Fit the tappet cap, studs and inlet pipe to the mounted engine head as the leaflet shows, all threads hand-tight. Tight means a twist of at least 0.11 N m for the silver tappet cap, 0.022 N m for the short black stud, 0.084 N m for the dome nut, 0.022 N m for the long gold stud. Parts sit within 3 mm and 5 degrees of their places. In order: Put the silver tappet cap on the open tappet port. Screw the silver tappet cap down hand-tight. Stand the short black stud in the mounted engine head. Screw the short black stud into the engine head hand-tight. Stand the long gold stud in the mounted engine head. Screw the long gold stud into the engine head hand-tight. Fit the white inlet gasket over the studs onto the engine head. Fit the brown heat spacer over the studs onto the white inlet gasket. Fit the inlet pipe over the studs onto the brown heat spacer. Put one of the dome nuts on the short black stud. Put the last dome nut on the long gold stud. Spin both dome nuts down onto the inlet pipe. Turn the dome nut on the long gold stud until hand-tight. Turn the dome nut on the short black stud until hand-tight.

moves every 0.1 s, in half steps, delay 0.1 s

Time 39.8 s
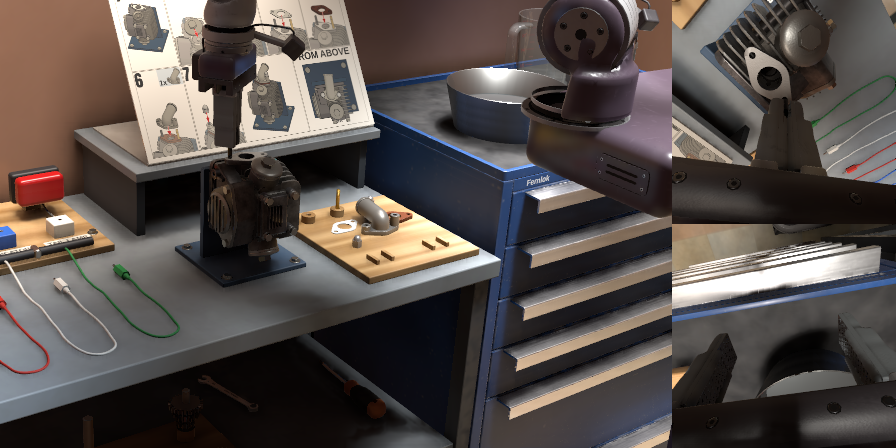C524 R610626674501600499420500440094e634508650 L469631612500600500474500403004e522533593

L502498502500500502505
hold
hold
L502500498
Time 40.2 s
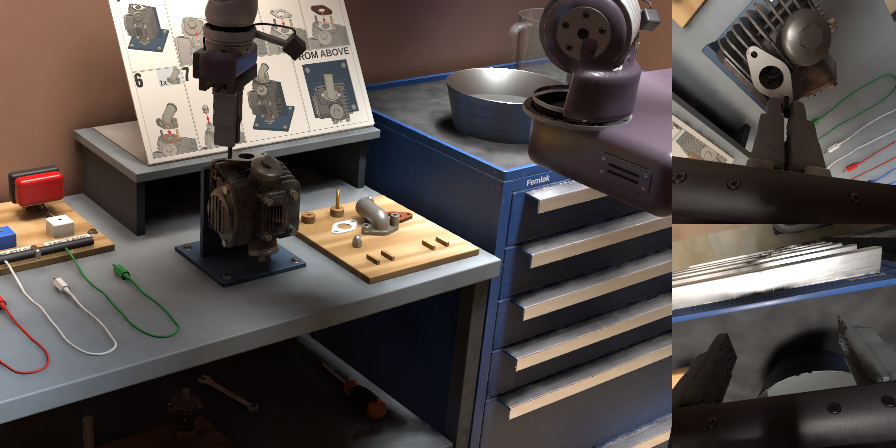C524 R610626674501600499420500440094e634508650 L469631613499600500474500403009e522533593

L495500503
L486498509
L481498506
L478496503500500500500
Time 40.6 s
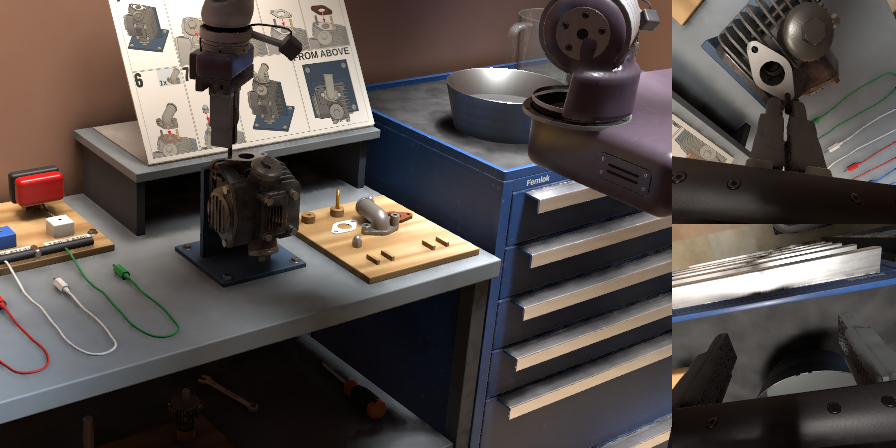C524 R610626674501600499420500440094e634508650 L467631613500600500474500403009e520535594

L488498501
hold
hold
hold
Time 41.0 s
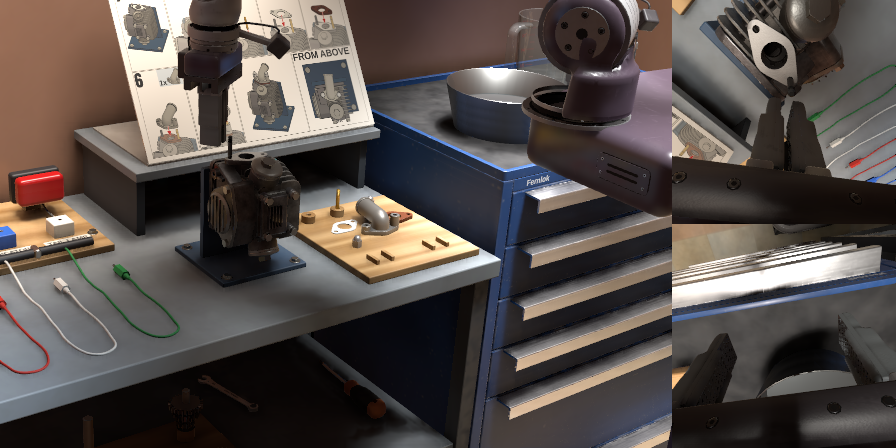C524 R610626674501600499420500440094e634508650 L464632614500600500474500403009e519536594

hold
L510498492
L521498485
L529496485
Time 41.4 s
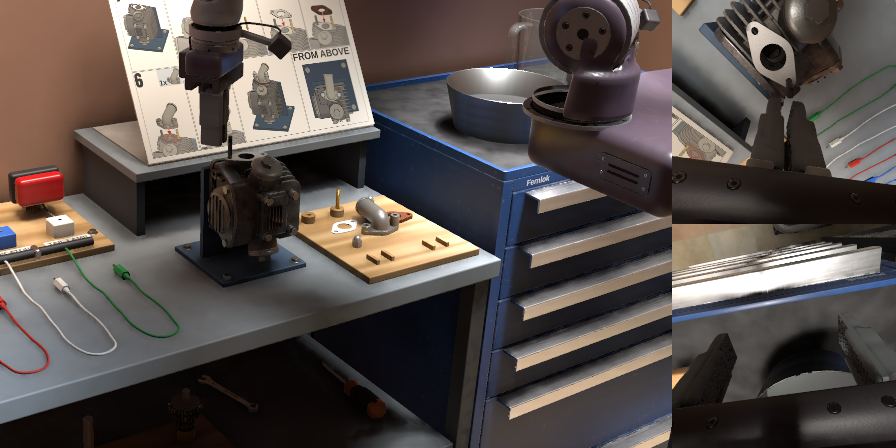C524 R610626674501600499420500440094e634508650 L465632613500600500474500403009e520535593

L532496489
L544498486
L542496487
L528496498
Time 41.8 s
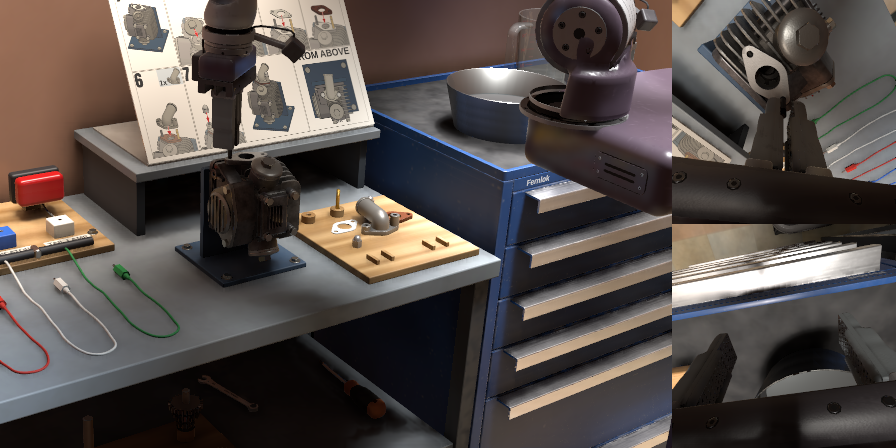C524 R610626675501600499420500440094e634507650 L471631611499600500474500403009e524531592

L512498510
L491500514
L478500513
L470500513
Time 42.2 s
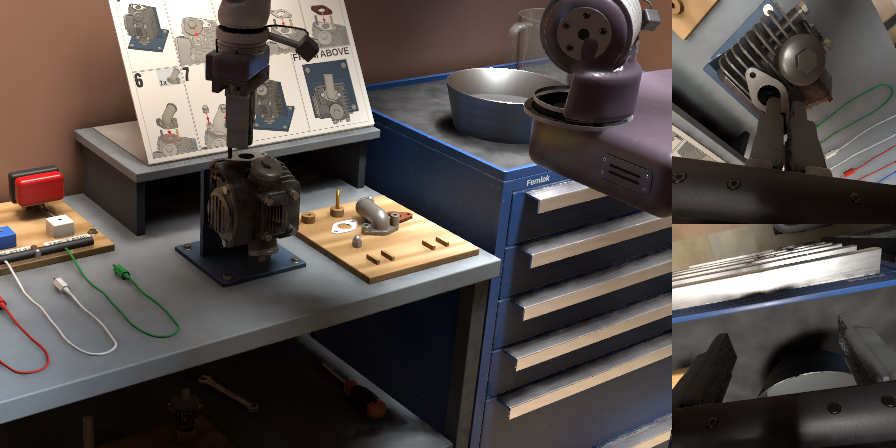C524 R610626674501600499420500440094e634508650 L472631612500600500475500403009e523532593

L472498510
L480498500
L492498490
L511498485
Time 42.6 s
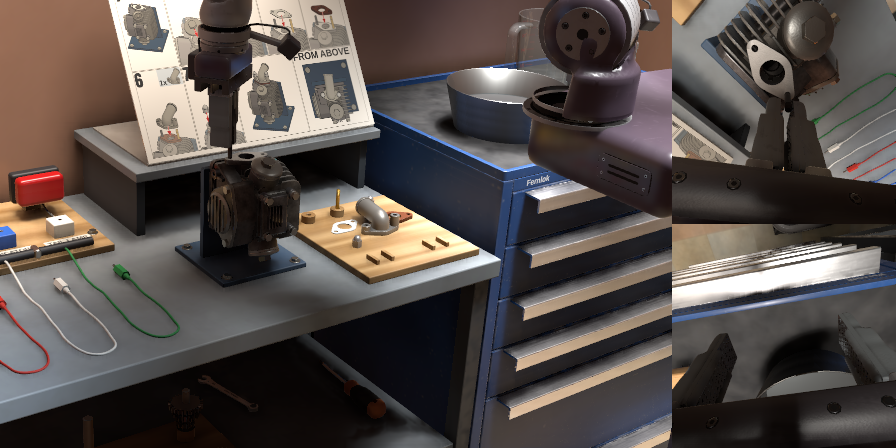C524 R610626674501600499420500440094e634508650 L467632613500600500474500403009e521534593

L526498486
L534498486
L534498488
L526496498
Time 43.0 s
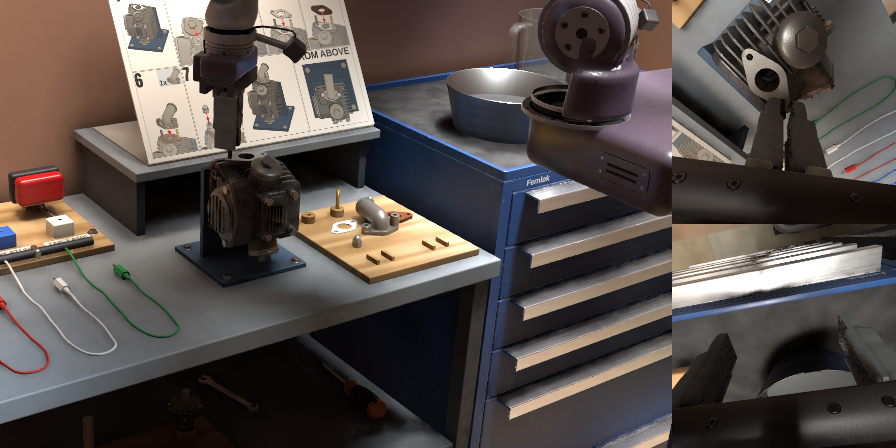C524 R610626674501600499420500440094e634508650 L471632611499600500474500403009e524531592

L514498509
L495498513
L480500511
L470500513
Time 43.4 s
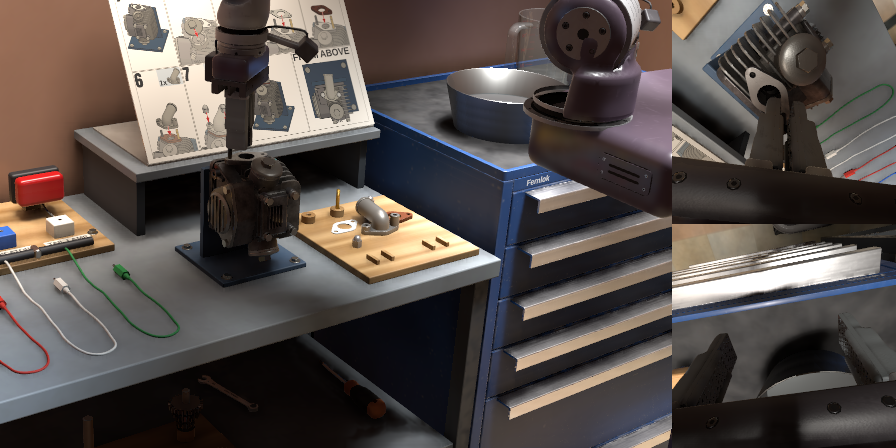C524 R610626674501600499420500440094e634508650 L472632612500600500475500403009e523532593

L470498511
L480498500
L492498490
L511498485
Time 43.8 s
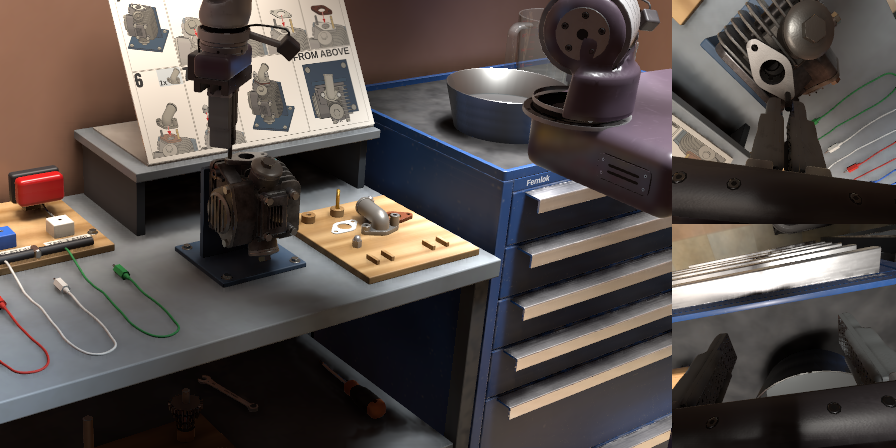C524 R610626674501600499420500440094e634508650 L467632613500600500474500403009e521535593

L526496486
L534496486
L534496488
L526498498
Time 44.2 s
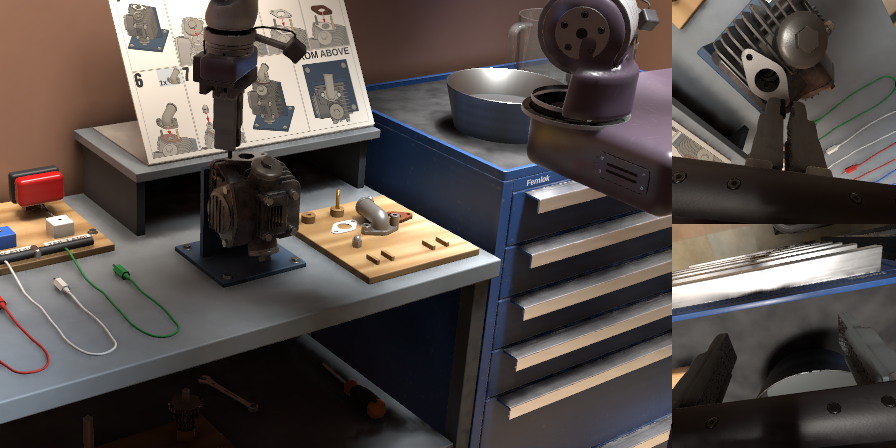C524 R610626674501600499420500440094e634508650 L471632611499600500474500403009e524531592

L514498509
L495498513
L480500513
L472500512
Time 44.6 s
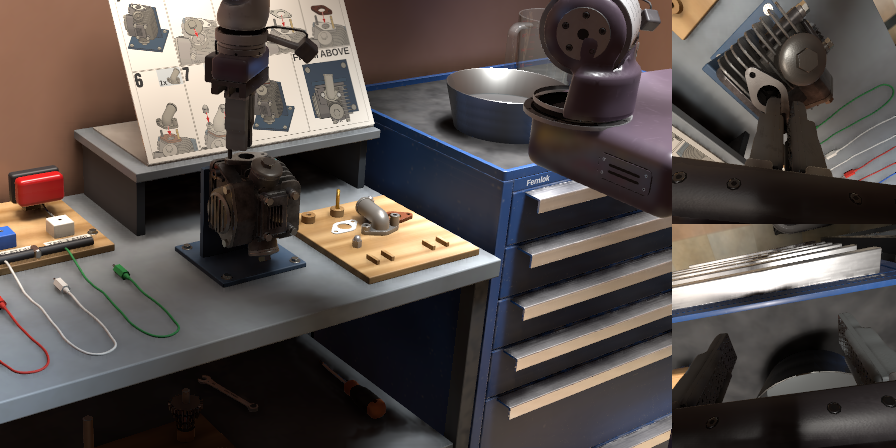C524 R610626674501600499420500440094e634508650 L472632612500600500475500403009e523532593

L470498511
L480498500
L492498490
L509498486
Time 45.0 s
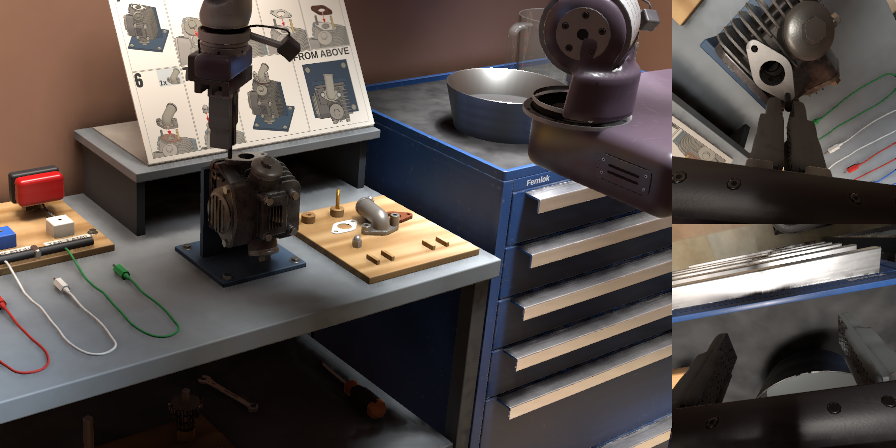C524 R610626674501600499420500440094e634508650 L467632613500600500474500403009e521535593

L526496488
L536498486
L534498488
L526498498
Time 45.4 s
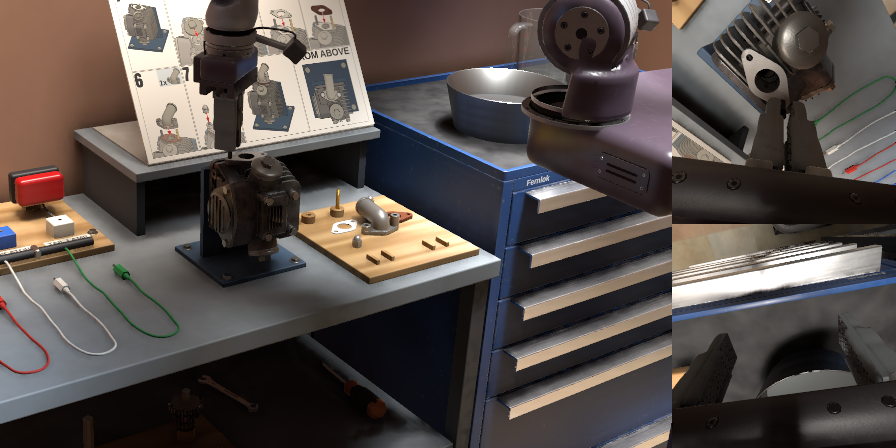C524 R610626674501600499420500440094e634508650 L471632611499600500474500403010e524531592

L516498509
L495498513
L478500511
L459500511
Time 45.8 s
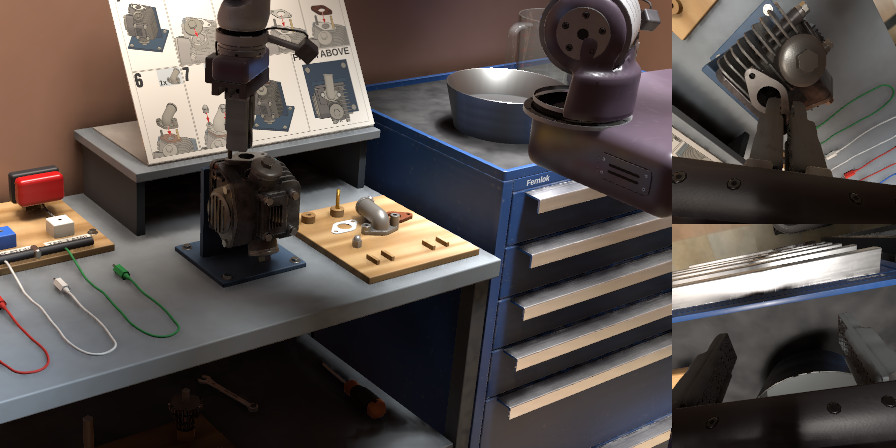C524 R610626674501600499420500440094e634508650 L472632612500600500475500403009e523532593

L451498509
L466498505
hold
hold
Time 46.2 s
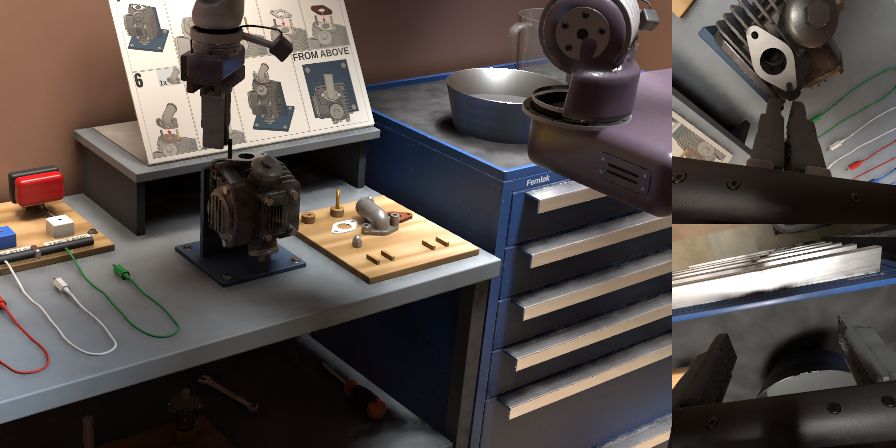C524 R610626674501600499420500440094e634508650 L464632614500600500474500403009e519536594

L505496497
hold
hold
L520500496
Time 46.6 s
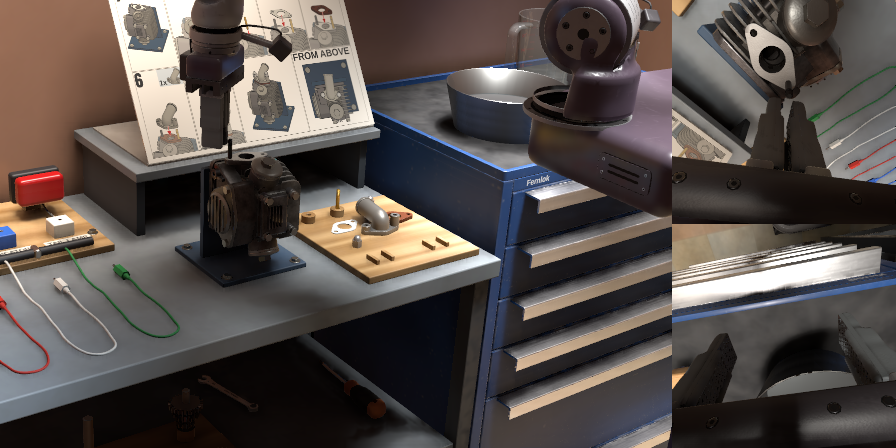C524 R610626674501600499420500440094e634508650 L465632613500600500474500403009e519536594

L535500490
L533498491
L520496496500498500492
hold
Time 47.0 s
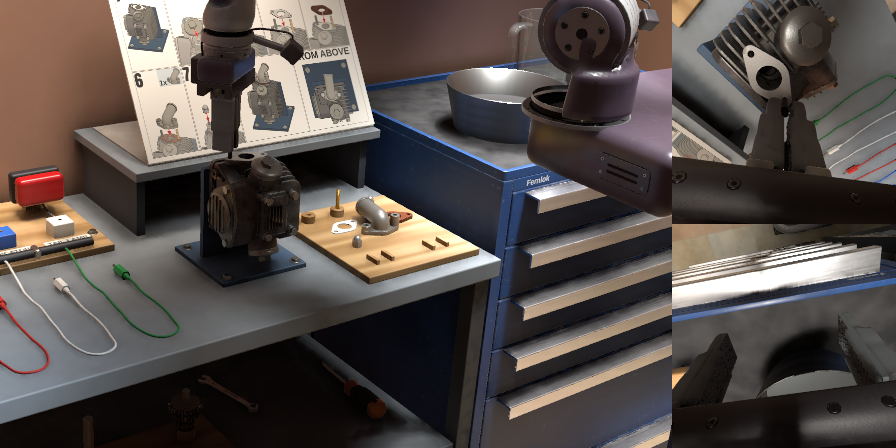C524 R610626674501600499420500440094e634508650 L470633612500600500475500403008e522533593

L504498499
hold
L504498499500508500500
L504498499500550500500
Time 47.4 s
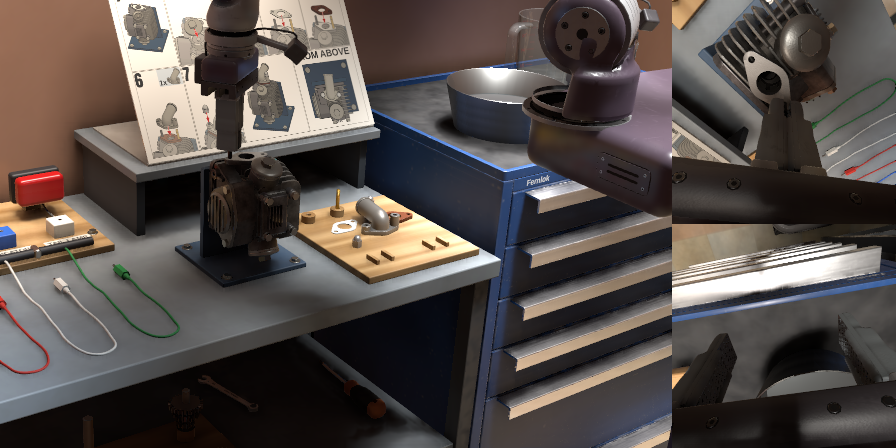C524 R610626674501600499420500440094e634508650 L470633612500600500475500403004e522533593

L504498499500594500500
L504498499500616498500
L502498500500620498500
L502498500500622500500
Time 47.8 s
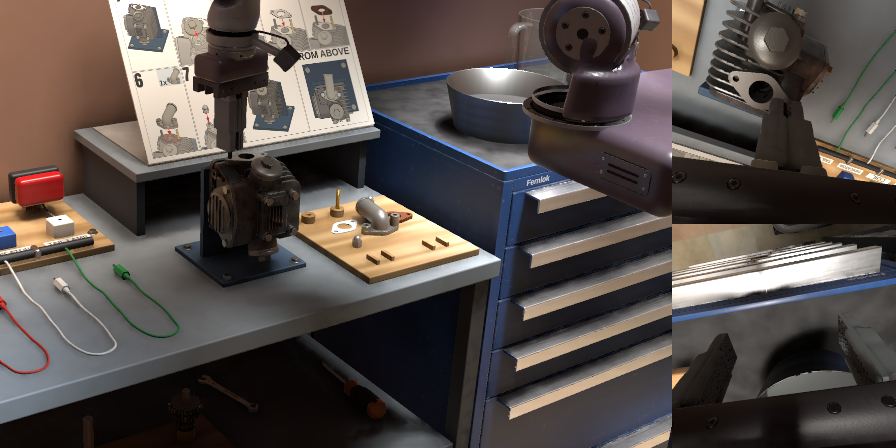C524 R610626674501600499420500440094e634508650 L470633612500600500421500439004e522533593

L502498500502622500500
L502498498502620500500
L502498498502620500500
L500498498500620500500
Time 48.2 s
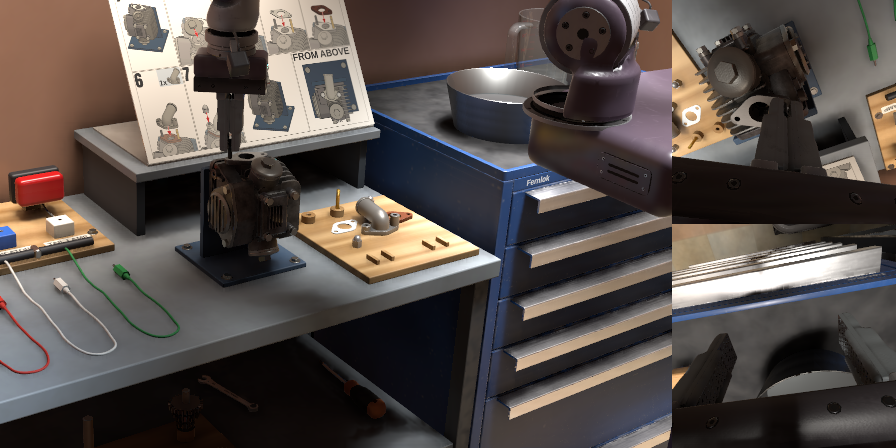C524 R610626674501600499420500440094e634508650 L470633612500600500402500521004e522533593

L500498500500622500500
L500498500502620500500
L500498500502614500500
L500498500500572500500
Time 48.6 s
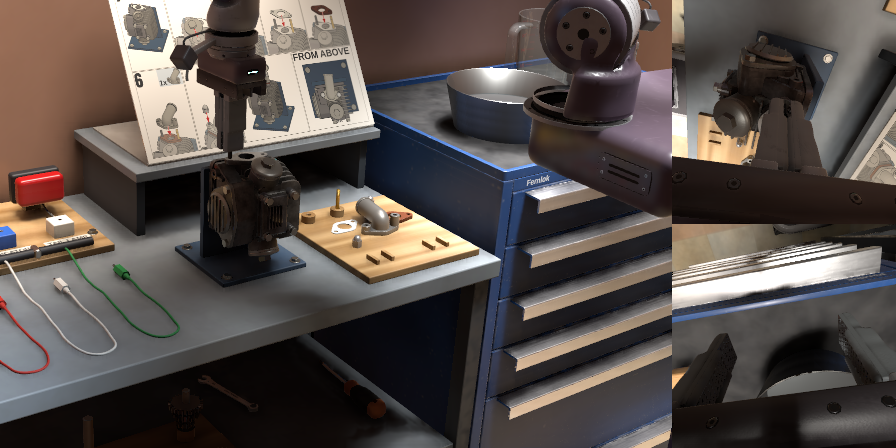C524 R610626674501600499420500440094e634508650 L470633612501600500453500588004e522533593

L502498500500530502500
hold
L502498500500500500500
hold
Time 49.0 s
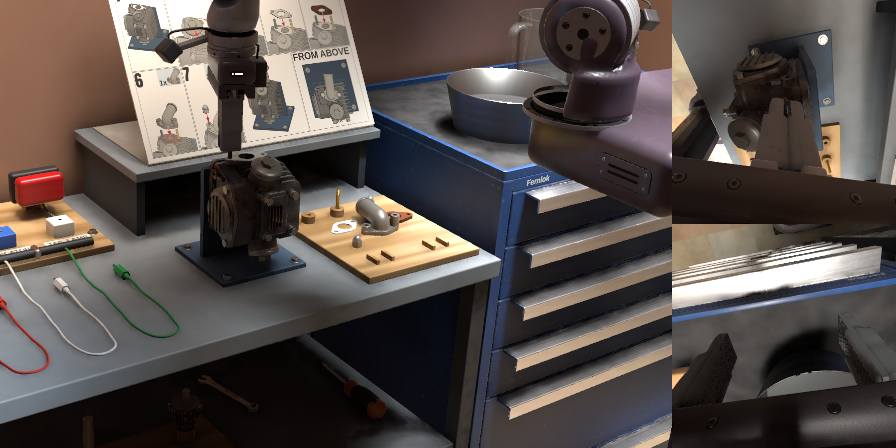C524 R610626674501600499420500440094e634508650 L470633612500600500474500597004e522533593

hold
L502498500500500500512
hold
hold
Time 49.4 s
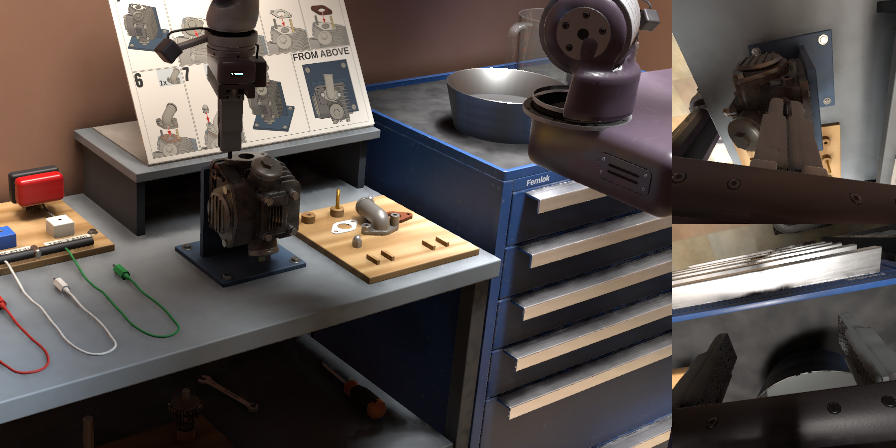C524 R610626674501600499420500440094e634508650 L470633612500600500474500597016e522533593

hold
L504494499
L504482499
L504470501500498500500
